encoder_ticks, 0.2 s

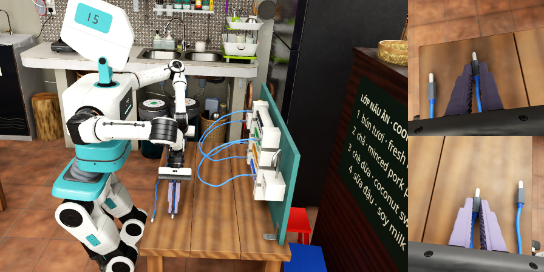R joints 102 18 -128 112 -93 90 -1, 366 -230 17, 2 -58 -81, -100 -3 0, 12. L joints 102 39 -131 121 -104 92 -6, 349 328 17, -1 57 -82, 100 3 0, 12. Torso joints 310. Base. Camera 494 -1317 885, -2 90 -44, 100 4 4
3205,2256,592,3326,994,3069,2041,12,3209,2494,562,3430,868,3094,1983,12,310,0,0,2048

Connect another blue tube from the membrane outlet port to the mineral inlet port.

3211,2263,592,3337,986,3065,2040,0,3216,2503,560,3440,862,3091,1977,0,310,0,0,2048
